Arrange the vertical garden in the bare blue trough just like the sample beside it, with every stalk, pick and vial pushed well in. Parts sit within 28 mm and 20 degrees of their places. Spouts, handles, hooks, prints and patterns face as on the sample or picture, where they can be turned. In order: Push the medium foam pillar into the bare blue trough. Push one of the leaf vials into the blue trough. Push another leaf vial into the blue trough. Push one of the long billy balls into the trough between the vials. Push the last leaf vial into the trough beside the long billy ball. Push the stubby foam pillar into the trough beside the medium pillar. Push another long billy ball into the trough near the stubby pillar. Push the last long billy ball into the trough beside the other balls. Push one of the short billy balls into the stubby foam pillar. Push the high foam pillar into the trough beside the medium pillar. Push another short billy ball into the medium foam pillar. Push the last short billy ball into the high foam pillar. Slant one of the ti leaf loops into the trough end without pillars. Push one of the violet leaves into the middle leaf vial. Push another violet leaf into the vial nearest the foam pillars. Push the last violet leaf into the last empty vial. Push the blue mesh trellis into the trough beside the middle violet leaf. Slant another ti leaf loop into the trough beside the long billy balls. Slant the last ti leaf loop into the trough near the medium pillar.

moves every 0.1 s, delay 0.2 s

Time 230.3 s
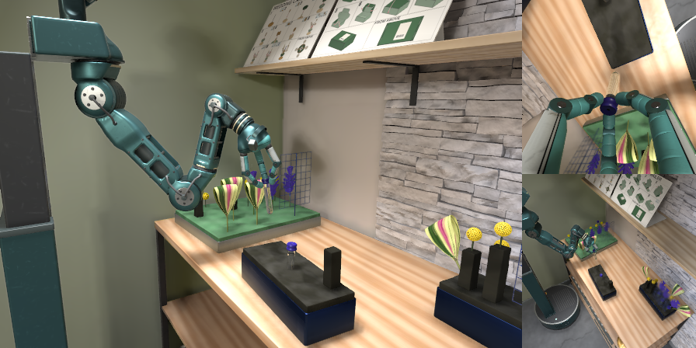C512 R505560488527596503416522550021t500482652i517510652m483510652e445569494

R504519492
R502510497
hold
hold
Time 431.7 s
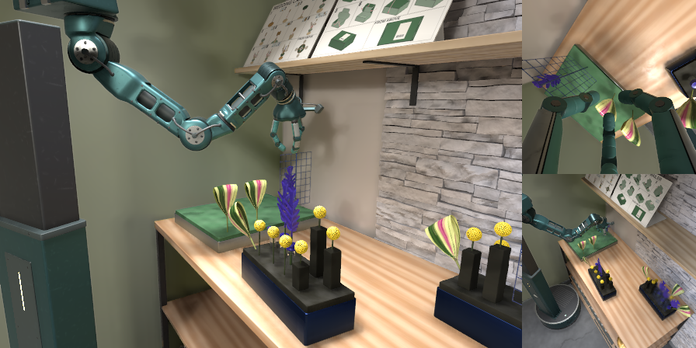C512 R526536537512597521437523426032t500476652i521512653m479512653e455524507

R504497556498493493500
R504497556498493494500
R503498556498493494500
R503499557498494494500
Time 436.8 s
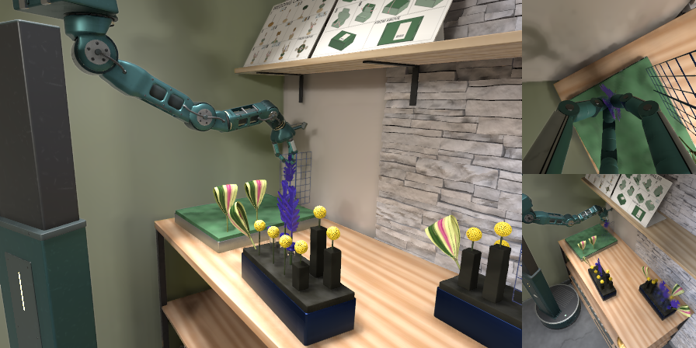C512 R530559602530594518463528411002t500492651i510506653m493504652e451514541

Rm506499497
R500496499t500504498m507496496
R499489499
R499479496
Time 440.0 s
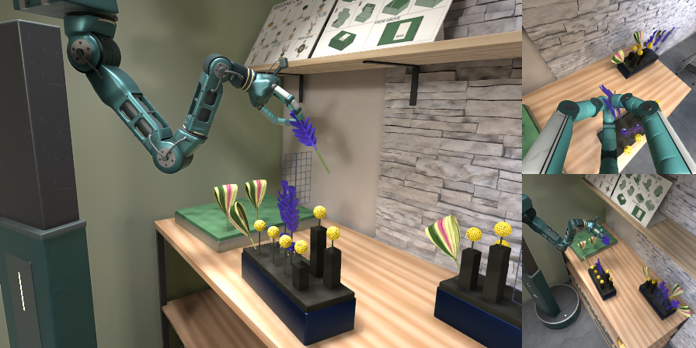C512 R526513486577561483460526412001t500492651i510506653m494504652e439539488

R500506499
hold
hold
hold
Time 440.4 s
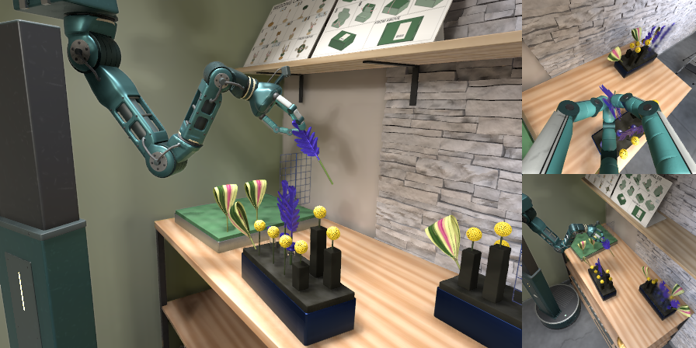C512 R526518484577561483460525412001t500492651i510506653m494504652e437541488

R500500500 B499500502
B497500507
B494500516
B490500526
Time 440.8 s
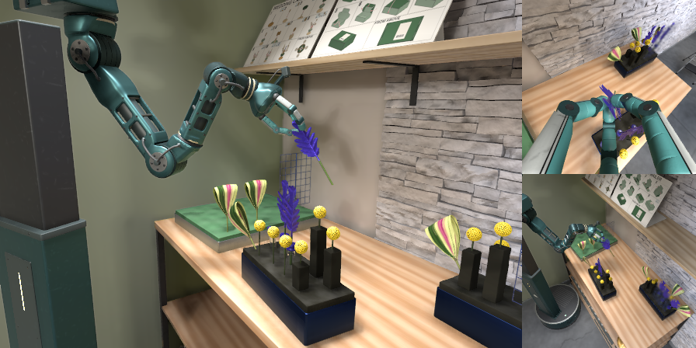C512 R526518484577561483460525412001t500492651i510506653m494504652e437541488

R499499500 B487500535
B484499542
B481499550
B478499556
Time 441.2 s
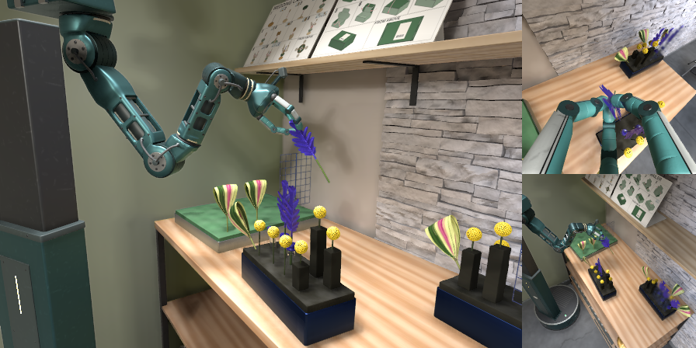C512 R523518492578561489467525409001t500492651i510506653m494504652e434541489

R500500500 B476499562
R500500500500499500500 B474498568
B472498574
R499500500 B470498577
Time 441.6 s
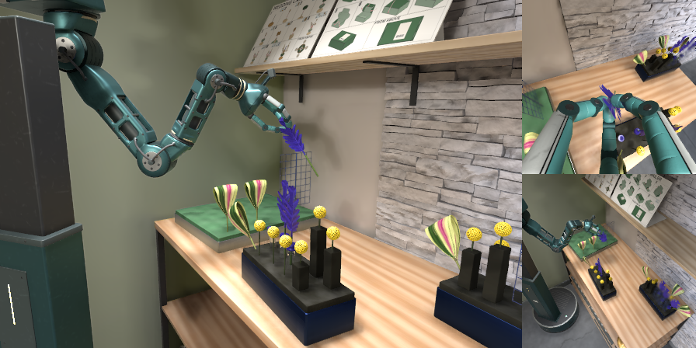C512 R516518508579561502483525405001t500492651i510506653m494504652e428541490

B468498579
B467497584
B467497585
B467497585
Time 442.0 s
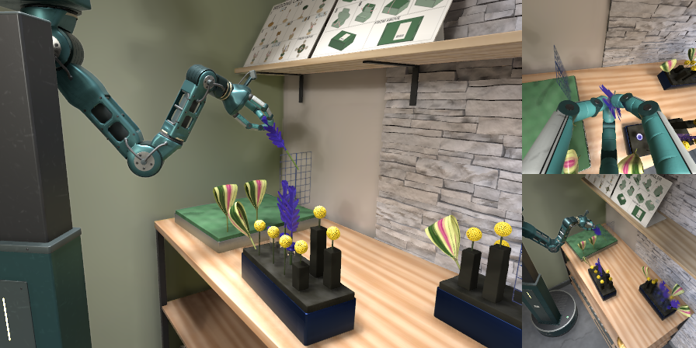C512 R501518527576561521506525403001t500492651i510506653m494504652e420541489

B468497583
B468497582
B469497580
B469497577
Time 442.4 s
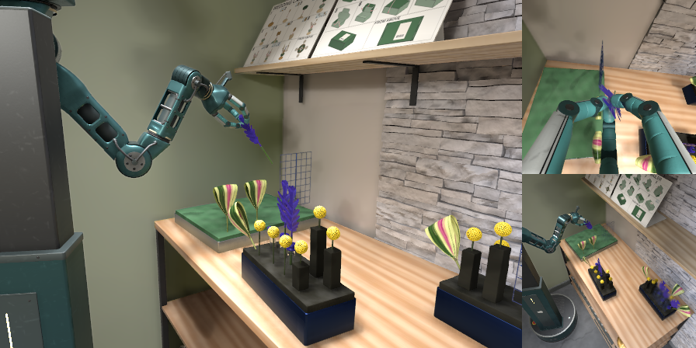C512 R481518544568561539530525408001t500492651i510506653m494504652e412541487

B471498574
B473498568
R501500500 B475498564
B477498558
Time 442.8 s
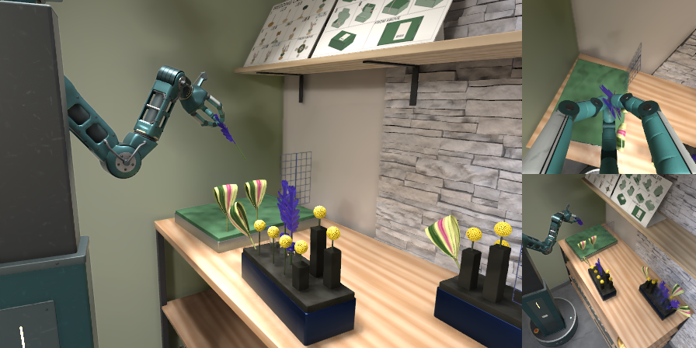C512 R460518553558561554550525417001t500492651i510506653m494504652e405541482

B480498551
B483499543
B486499535
R500500500 B490499528
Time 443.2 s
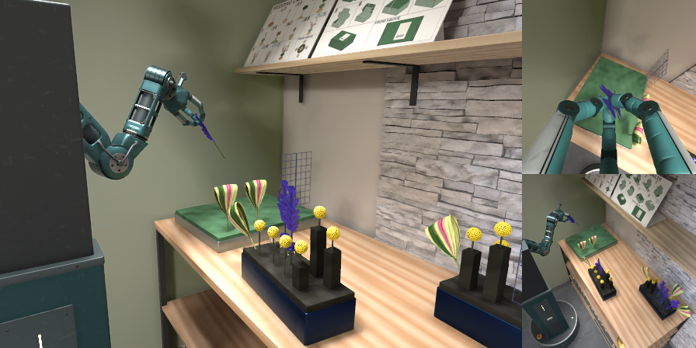C512 R443518557548561563563525427001t500492651i510506653m494504652e402541479

B493499521
R500500501 B496499512
R501500501 B497499503
B491499494
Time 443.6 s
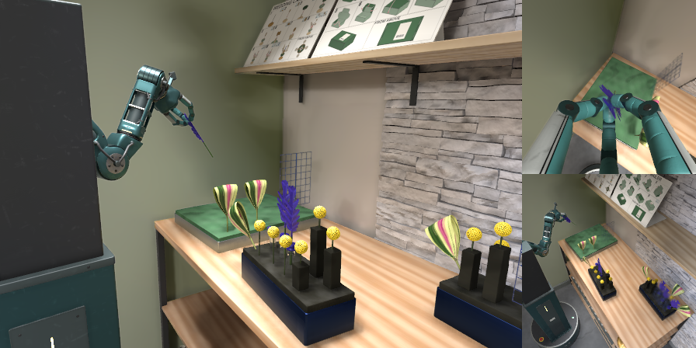C512 R436518558543561566568525431001t500492651i510506653m494504652e400541477

B481499484
B469500470
R505499494501501500500 B459501457
B450502449
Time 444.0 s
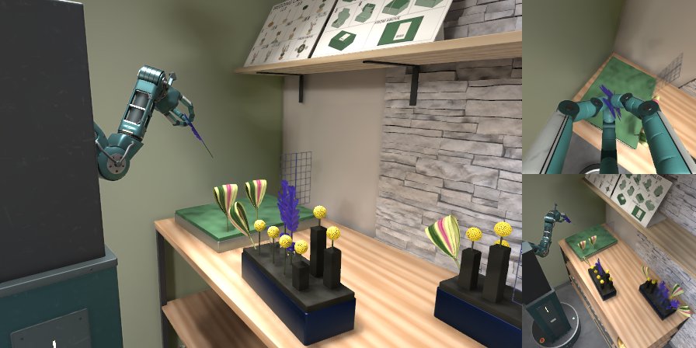C512 R440518555545562565567525430001t500492651i510506653m494504652e407540471

B442503444
B437504439
R499499499 B433504436
B431505435
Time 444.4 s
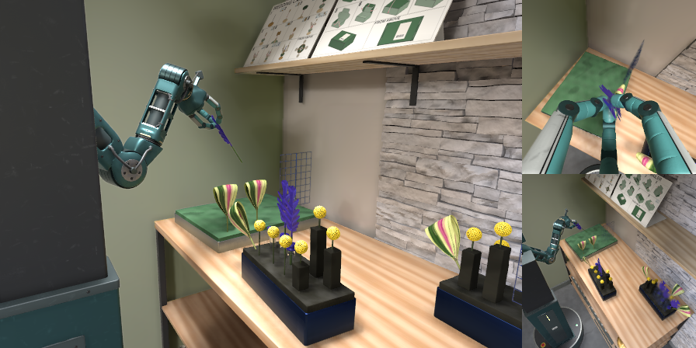C512 R473518527554561558556525421001t500492651i510506653m494504652e427541448

B431505436
B432505438
B436505443
R498500501500500500500 B441504448
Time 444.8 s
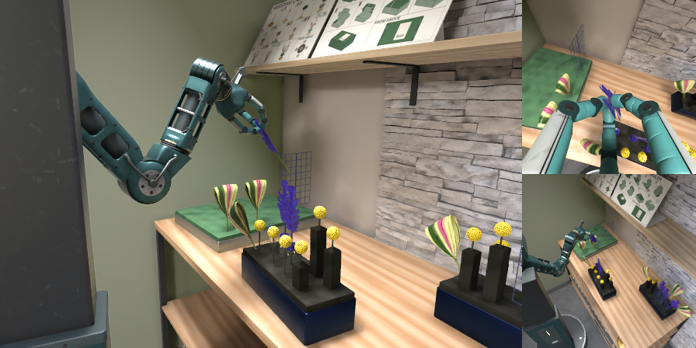C512 R507518485563561548541525413001t500492651i510506653m494504652e448541416

B449503457
B457503465
B468502473
R498500504 B478502483
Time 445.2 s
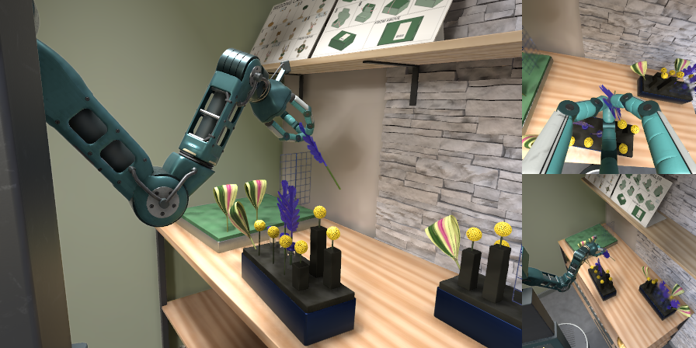C512 R529518446569561538528526408001t500492651i510506653m494504652e460541389

R498500505 B489502493
B497502495
B501502487
B501502471
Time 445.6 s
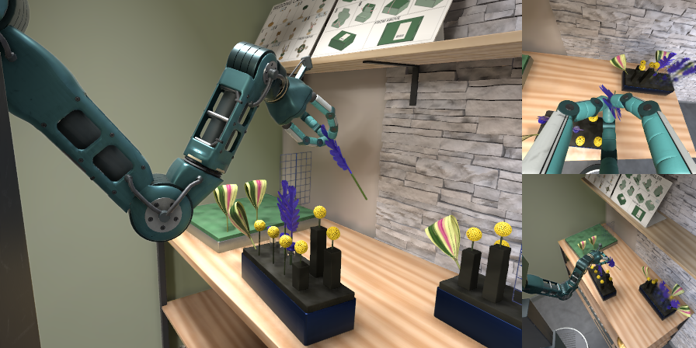C512 R535518433571561535524526406001t500492651i510506653m494504652e462541382

R501500499 B500502456
B500502446
R502500495 B500502437
R501500498 B500502430
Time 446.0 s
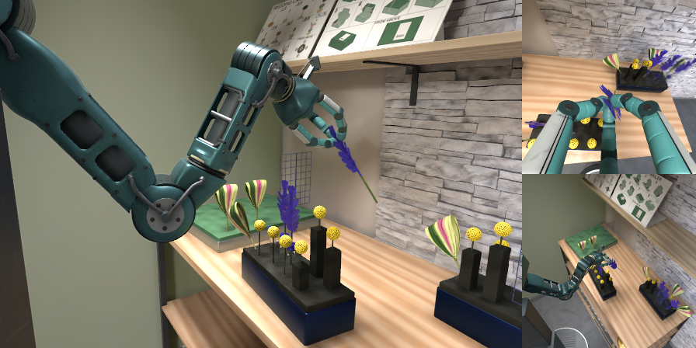C512 R542518424574561528515525404001t500492651i510506653m494504652e467541377

B500502425
B500502422
B501502421
B501502424
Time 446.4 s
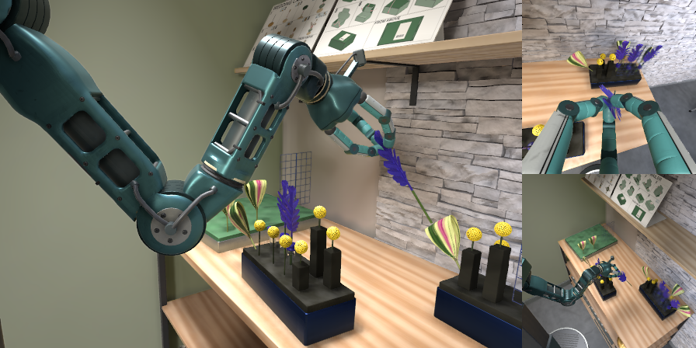C512 R557518396578561512495525403001t500492651i510506653m494504652e473541365

B501502429
B501502435
B501502445
B501502454
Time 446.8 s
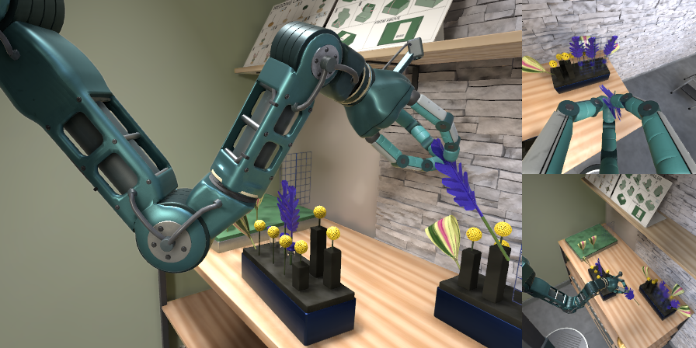C512 R565518364579561495474525407001t500492651i510506653m494504652e477541353

B501502467
R499500501 B501502480
hold
R500500502
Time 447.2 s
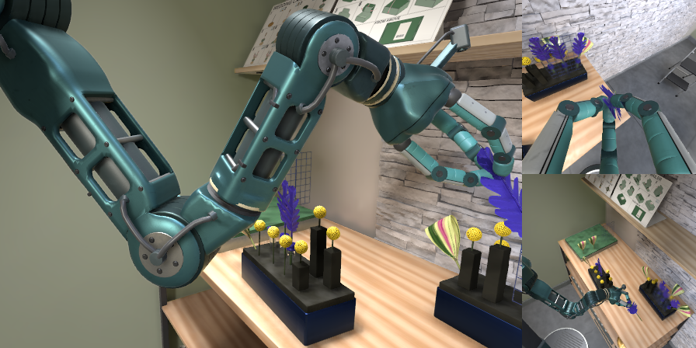C512 R567518346578561485463525411001t500492651i510506653m494504652e478541347

hold
hold
hold
hold
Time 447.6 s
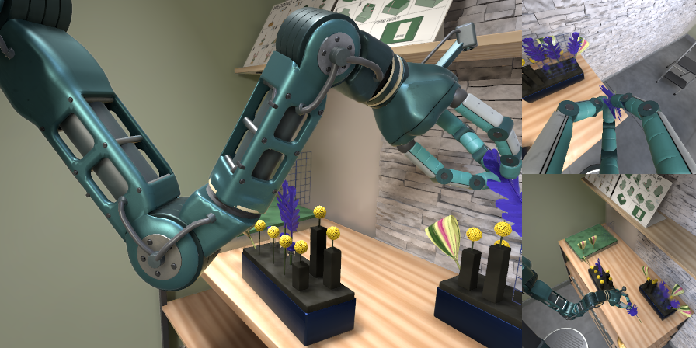C512 R567518346578561485462525411001t500492651i510506653m494504652e478541347

R500493501 B500500500
R500486504
R501481514499498501500
R501482526498495503500
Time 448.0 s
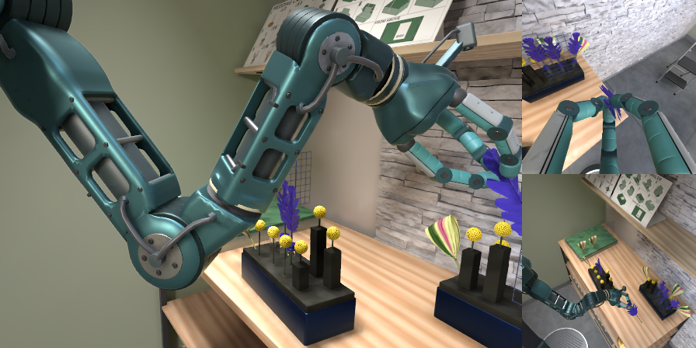C512 R567516346578561485462525411001t500492651i510506653m494504652e479539347

R502487540498492504500
R502494550497491505500
R501501553497490505500
R499505554497489505500
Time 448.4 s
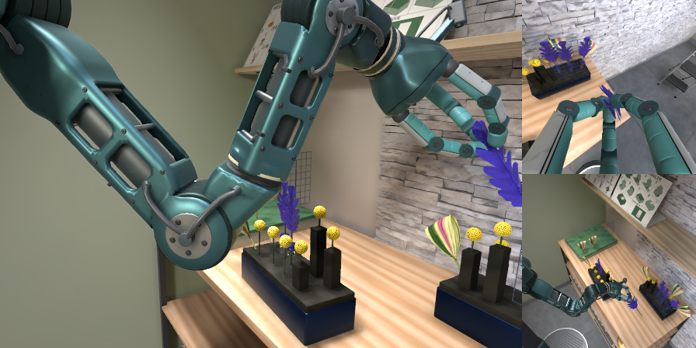C512 R567510359576564490469522407001t500492651i510506653m494504652e487534354

R497509553497488505500
R495511552496488506500
R493512552496487507500
R492512553496486507500
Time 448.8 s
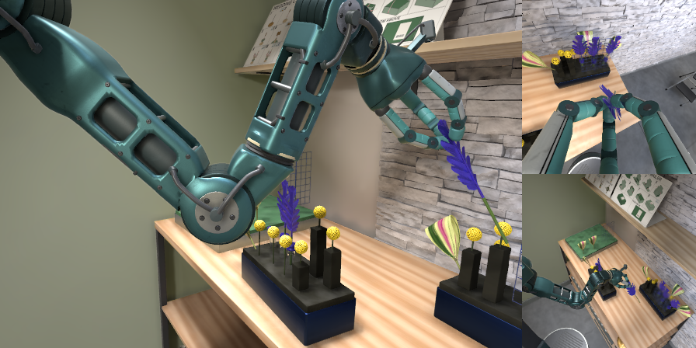C512 R567513382572569498483515403001t500492651i510506653m494504652e489532365

R489512552496486507500
R486512551496486507500
R484512550496485507500
R482512549496485507500
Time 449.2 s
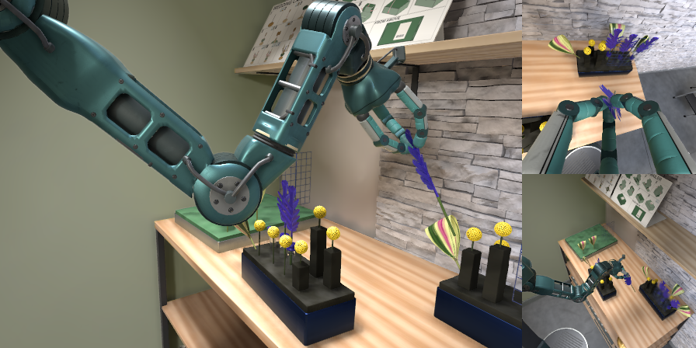C512 R563518404564577506501508400001t500492651i510506653m494504652e490529375

R479512548496485507500
R477512548495484508500
R476512547495484508500
R474510546495484508500
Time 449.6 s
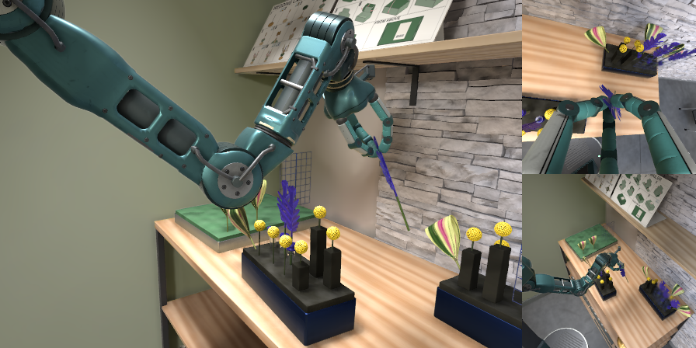C512 R554524425553583514522502402001t500492651i510506653m494504652e489527385

R472510544496484509500
R471509543496484509500
R470509542495483508500
R468507541495483508500
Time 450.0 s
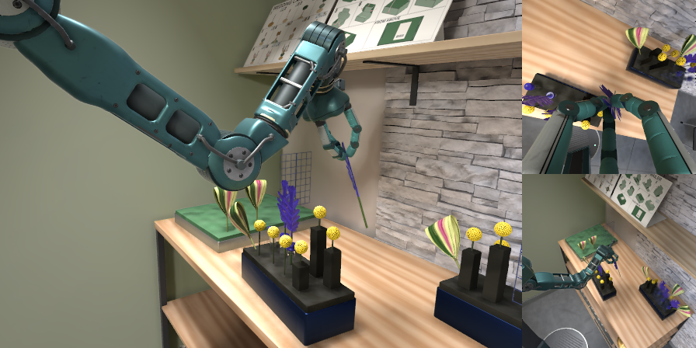C512 R543529444539590518544499410001t500492651i510506653m494504652e488522395

R466506541495484508500
R466506541495484508500
R464505540496484508500
R463504539496485508500
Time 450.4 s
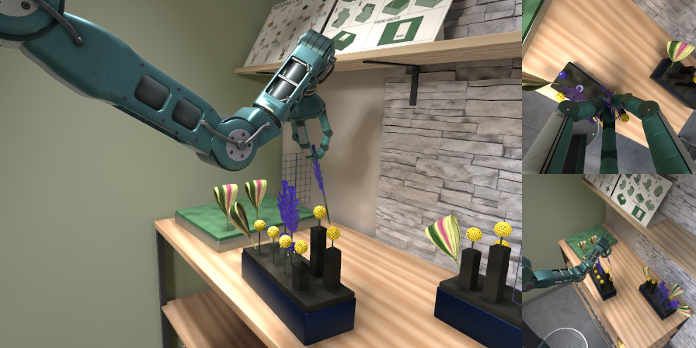C512 R529532462524595518564499423001t500492651i510506653m494504652e485515406

R462503538496486507500
R463502537496487506500
R468504533497490505500
R474505527498493504500
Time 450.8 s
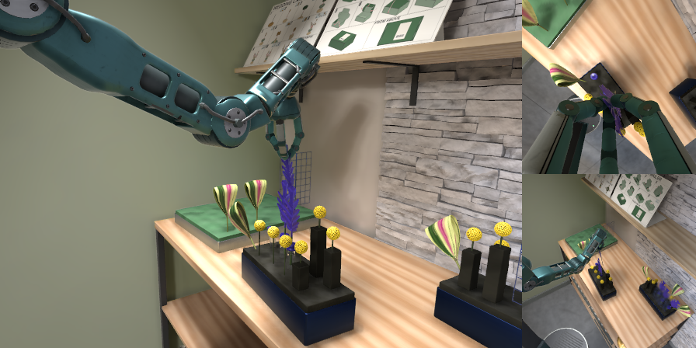C512 R513534478509598515579502439001t500492651i510506653m494504652e481506417

R483508519499495503500
R491509511
R497506504500499501500
hold
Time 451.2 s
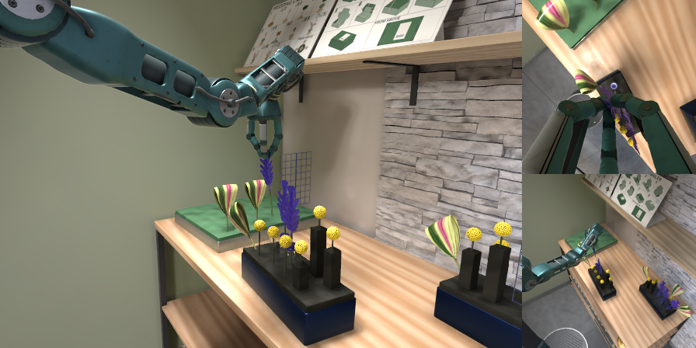C512 R503537489502599513585505447001t500492651i510506653m494504652e478501423

hold
R500500500
R500502500
R501506501
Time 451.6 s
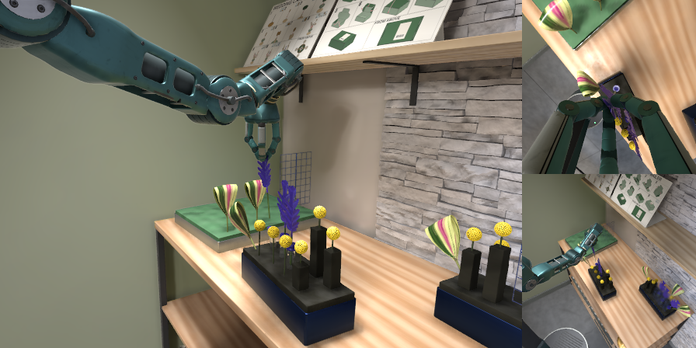C512 R502538489502599513585505448001t500492651i510506653m494504652e478501423

R502510500501500499500
R503510499
R502510498
R501509498
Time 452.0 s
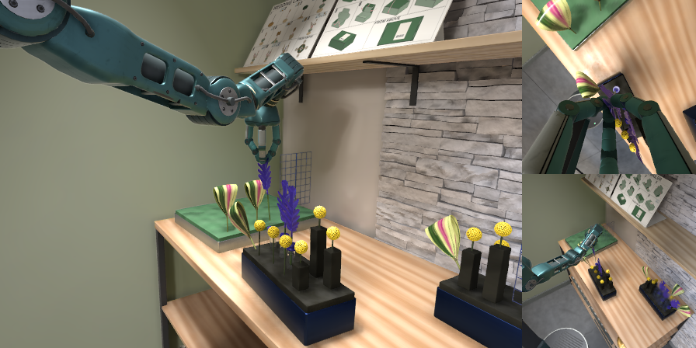C512 R503540489503599513585505448001t500492651i510506653m494504652e478502422

R501509498
R501508498
R501509498
R502513497
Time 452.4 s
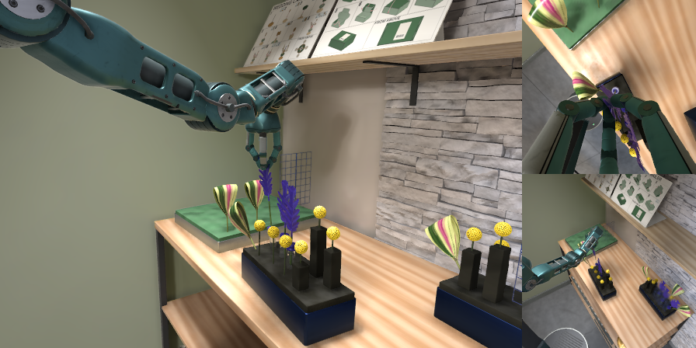C512 R504544489503599514585505448001t500492651i510506653m494504652e478504421

R502516496
R502518496
R502518496
R502517496
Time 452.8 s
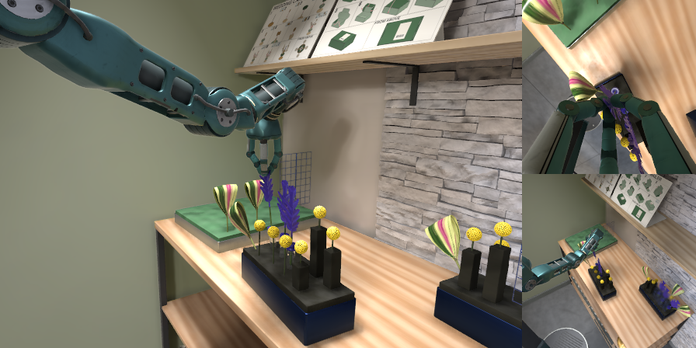C512 R504549487503599514585505448001t500492651i510506653m494504652e477507420

R502514497
R501508499
hold
R500501500
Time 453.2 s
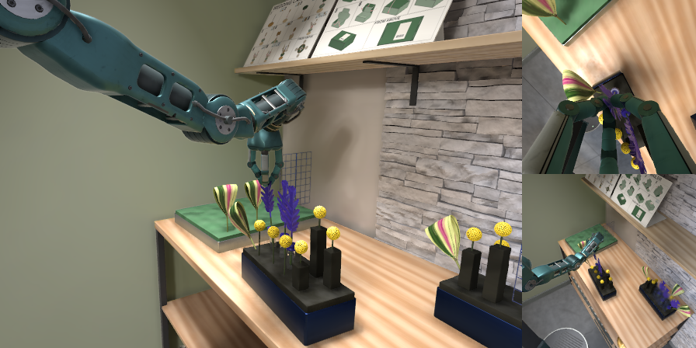C512 R505556486503599514585505448001t500492651i510506653m494504652e477510418

hold
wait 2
R500499501t500504497i489494494m507496495
R500498501t500496499i498499497m499501498
R500497501t500487501i508504499m489506500
